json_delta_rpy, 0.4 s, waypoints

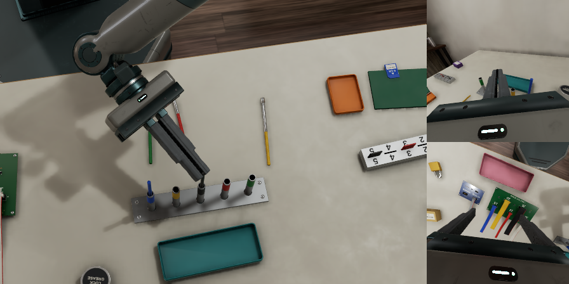R 603 -399 174, 0 0 -100, 0 100 0, 128. L 781 99 139, 88 37 -28, 39 -92 0, 5. Camera 1145 -68 1258, -34 17 -93, 34 94 5

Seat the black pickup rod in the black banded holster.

{"right": {"position": {"x": 0.0, "y": 0.3, "z": 0.0}, "rotation": {"roll": -0.1, "pitch": -0.1, "yaw": 0.0}}, "left": {"position": {"x": 0.0, "y": 0.1, "z": -7.7}, "grip": 0.00}}
